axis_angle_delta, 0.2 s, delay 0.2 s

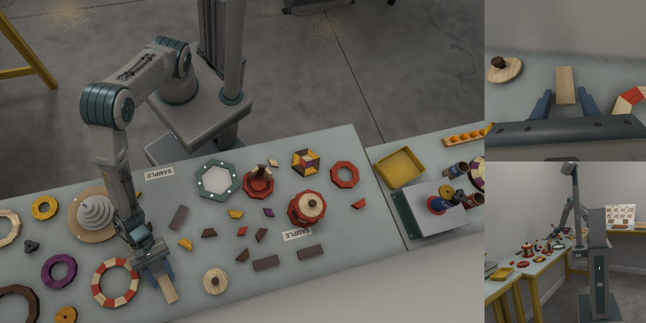R 478 511 19, 15 81 -57, 98 -18 0, 46. Base. Camera 364 645 1097, -28 -24 -93, -77 63 6

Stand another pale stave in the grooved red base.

position: 0.0 0.0 0.0; gripper: 1.2
base: 0.0 0.0 0.0
